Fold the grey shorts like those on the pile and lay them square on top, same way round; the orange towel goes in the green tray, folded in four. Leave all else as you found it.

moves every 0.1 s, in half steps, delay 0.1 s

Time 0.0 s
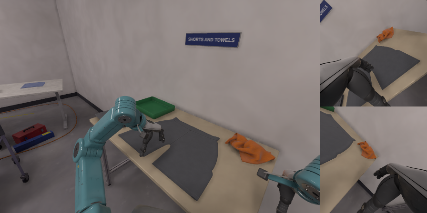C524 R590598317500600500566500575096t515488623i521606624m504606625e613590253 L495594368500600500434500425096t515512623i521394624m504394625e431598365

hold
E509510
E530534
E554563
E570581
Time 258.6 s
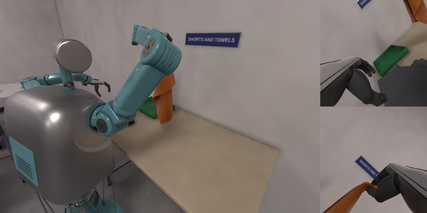C524 R511508469547571553546429553002t516541622i516560625m504557625e501506362 L396593520524596517426529440062t515492624i521415625m504414625e297567480

L581484473511522486500t500499500i500501500e539500535
L579484475510524487500
L577486475506528485500
L574488476504530485500
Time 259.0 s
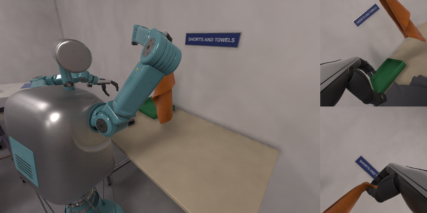C524 R511508469547571553546429553002t516541622i516560625m504557625e501506362 L414589514536591519420541456061t515491624i521415625m504415625e306568488

L573488477502530484500
L571486479502532484500
L569488479502532484500
L564490481501530486500
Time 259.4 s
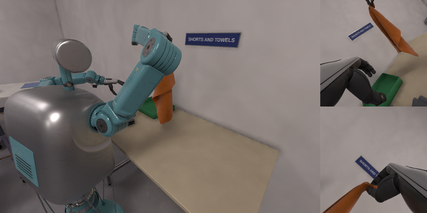C524 R511508469547571553546429553002t516541622i516560625m504557625e501506362 L431586509550586512417551476061t515491624i521416625m504415625e315570494

L560492483501530486500e550500520
L558492483501530486500
L555492484501528486500
L551494486502526487500
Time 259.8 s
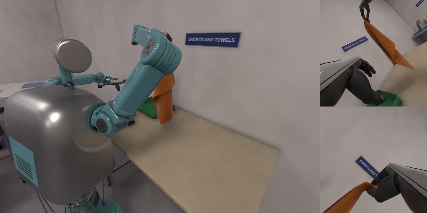C524 R511508469547571553546429553002t516541622i516560625m504557625e501506362 L445584505560580499420560495061t515491624i521416625m504415625e326571499

L548494486501524488500
L544494488501524488500
L538496489501524488500
L536498489503522490500
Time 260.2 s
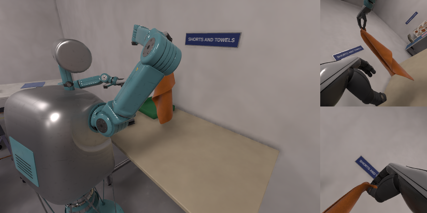C524 R511508469547571553546429553002t516541622i516560625m504557625e501506362 L456582501565575488426567510061t515491624i521416625m504415625e338579501

L530498490502518491500
L518498493499510494500
hold
hold
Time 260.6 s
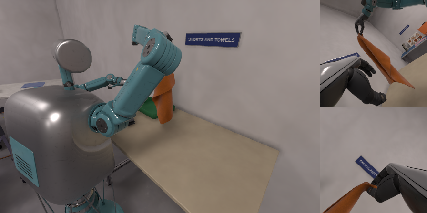C524 R511508469547571553546429553002t516541622i516560625m504557625e501506362 L462582499568571480432571520061t515491624i521416625m504415625e347586501

hold
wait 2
L502500501
hold
hold
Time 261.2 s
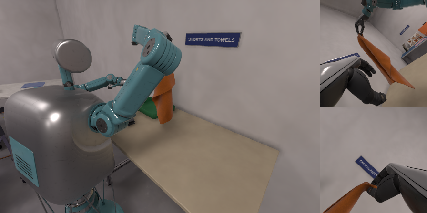C524 R511508469547571553546429553002t516541622i516560625m504557625e501506362 L462582499568570480432571520061t515491624i521416625m504415625e347586501

hold
L500500500
L503498500497496500500t500499500m500501500
L510494497493490502500
L514490495488486503500t500497500i500502500
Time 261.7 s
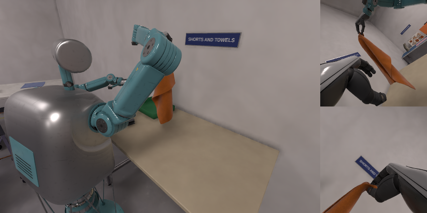C524 R511508469547571553546429553002t516541622i516560625m504557625e501506362 L463582499568570480432571517060t515491624i521416625m504416625e347586501

L514488495485482504500t500499500i500501500m500501500e491462508
L514488495485480504500t500497500i500502500e488450509
L516488495483478502500t500499500m500502500e490438507
L516486495483478502500t500498500i500502500m500501500
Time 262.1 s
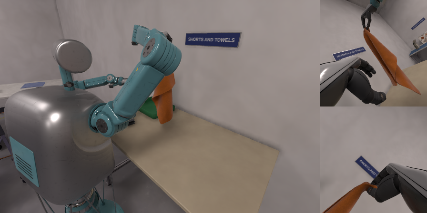C524 R511508469547571553546429553002t516541622i516560625m504557625e501507362 L466579498569570482429570499057t515489624i521417625m504416625e346578502

L514488495485482504500t500494500i500504500m500502500
L510490493486486502500t499500500i500501500e504464501
L513490492485486504500t500499500i500501500e512524501
L518488496482478504500t500502500m500501500e520554500
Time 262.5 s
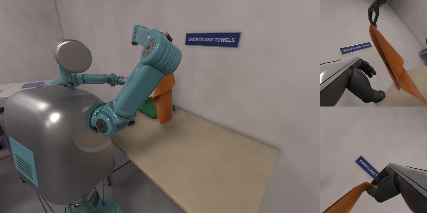C524 R511508469547571553546429553002t516541622i516560625m504557625e501507362 L469577497570569483429568483052t515486624i521420625m504418625e346564503

L521482496479474504500t500500501m500502500
L522482494478472503500t500499500
L522482494478472503500i500501500m500501500
L521482496476472502500t500495499i500504500m500501500
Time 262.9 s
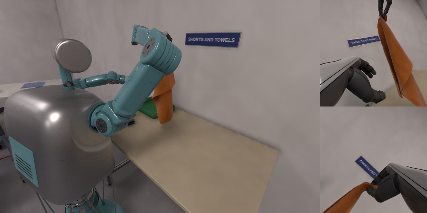C524 R511508469547571553546429553002t516541622i516560625m504557625e501506362 L473573496571569485432561460051t515486625i521420625m504420625e352574503

L522482494476472502500t500499500i500501500
L523482493476470505500t500495500i500503500m500502500
L523480493476470505500t500500501i500501500
L523480493478472503500t500498500i500502500
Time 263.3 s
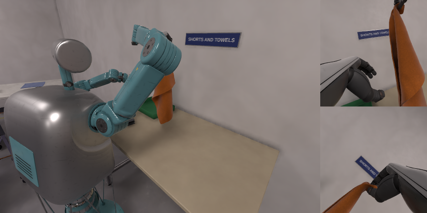C524 R511508469547571553546429553002t516541622i516560625m504557625e501506362 L478569495572568488442550436046t515483624i521422625m504421625e362577501

L522482491479474504500t500494499i500505499m500503499
L522482491479474504500t500499500i500501500m500501500
L522484491479472504500t500496499i500502500m500502500
L522484491479474504500t500502500i500498500m500499500e549472485
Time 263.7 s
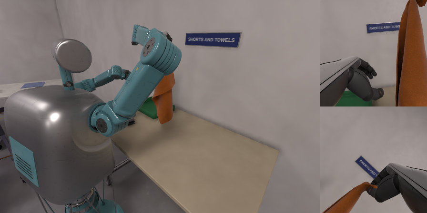C524 R511508469547571553546429553002t516541622i516560625m504557625e501506362 L483565493572568491456536418040t515480624i521425625m504423625e373575499

L520484493479474504500t500496500i500502500m500501500
L520484493479476504500t500502500i500500501m500501500
L520484493480476503500t500499500m500501500
L519486495482478504500t500495500i500503500m500502500
